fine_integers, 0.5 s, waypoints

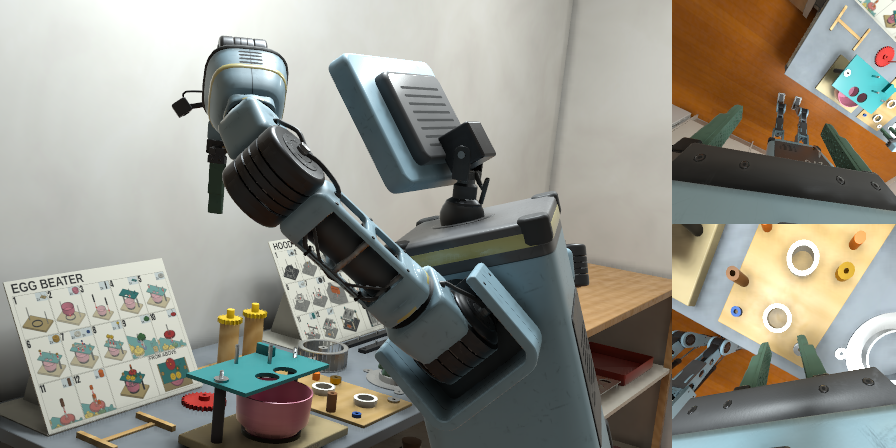R 262 -481 912, 23 10 -97, 38 -92 -1, 38. L 406 161 1332, 0 0 -100, 0 -100 0, 110. Base. Camera -104 1510 1544, 24 -96 -16, -96 -26 9
26217,-48127,91185,-30038,-5930,-3822,3768,40607,16064,133224,31410,6,15,11000,0,0,0

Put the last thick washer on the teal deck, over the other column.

24634,-51034,86963,-30219,-5437,-4009,3768,40589,16063,133232,31415,0,-2,11000,-34,44,-5
